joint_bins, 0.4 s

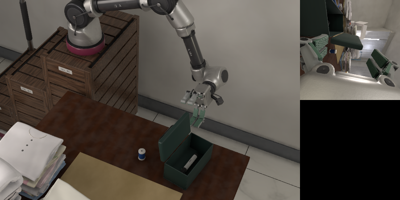R joints 1 60 95 -83 88 80, 883 -338 151, -10 -99 -9, -27 -6 96, 112. Camera 1234 -1533 1419, -29 66 -70, 90 43 3

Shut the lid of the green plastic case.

129 133 144 105 139 133 255
